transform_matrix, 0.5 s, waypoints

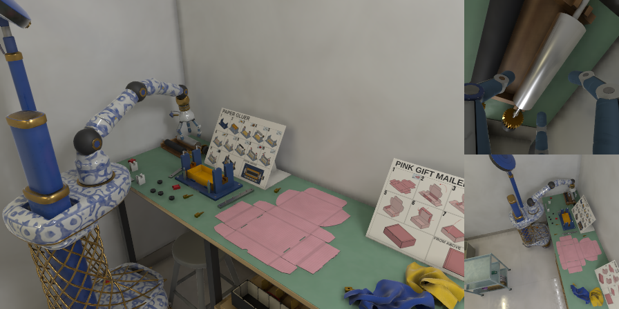R 713 4 86, 10 -4 -99, 94 -32 11, 88, tips 0 -52 147, 45 26 147, -45 26 147. Base. Camera -867 -1330 915, 75 50 -43, 53 -84 -6
matrix: 0.319 0.943 0.099 0.713 0.948 -0.316 -0.039 0.004 -0.006 0.106 -0.994 0.086; gripper: 0.088; thumb: 0.000 -0.052 0.147; index: 0.045 0.026 0.147; middle: -0.045 0.026 0.147
base: 0.000 0.000 0.000

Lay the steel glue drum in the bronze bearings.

matrix: 0.310 0.945 0.101 0.722 0.951 -0.308 -0.031 0.003 0.002 0.106 -0.994 0.036; gripper: 0.089; index: 0.045 0.027 0.147
